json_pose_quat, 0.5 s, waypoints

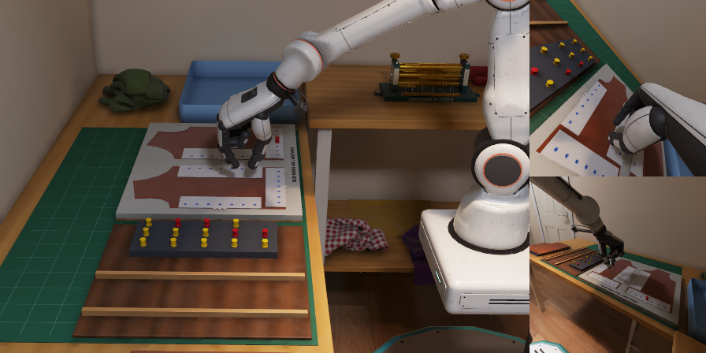R 587 -152 84, 0 -21 -98, 100 -1 0, 6, tips 21 47 177, 22 86 178, 9 62 105, -14 57 93, -30 55 84. Base. Camera 547 1293 785, -1 -89 -46, -100 0 1
{"arm": {"position": [0.587, -0.152, 0.084], "rotation": [0.072, 0.706, 0.701, -0.075], "gripper": 0.006, "thumb": [0.021, 0.047, 0.177], "index": [0.022, 0.086, 0.178], "middle": [0.009, 0.062, 0.105], "ring": [-0.014, 0.057, 0.093], "little": [-0.030, 0.055, 0.084]}, "base": [0.000, 0.000, 0.000]}

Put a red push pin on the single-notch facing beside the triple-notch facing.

{"arm": {"position": [0.651, 0.017, 0.075], "rotation": [0.122, 0.699, 0.698, -0.101], "thumb": [0.021, 0.046, 0.177], "little": [-0.030, 0.056, 0.084]}}
